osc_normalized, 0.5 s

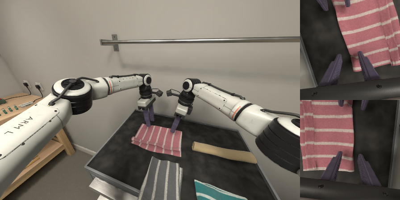R 609 4 997, 1 19 -98, 99 -17 -3, 44. L 619 146 996, -3 -14 -99, -99 17 1, 45. Base. Head 15 28. Camera 158 24 1399, 85 23 -47, 26 -97 0

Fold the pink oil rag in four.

[0.034, -0.015, -0.128, 0.002, 0.033, 0.109, 0.38, 0.001, 0.010, -0.123, 0.006, 0.036, 0.113, 0.38, 0.000, 0.000, 0.000, 0.000, 0.000]
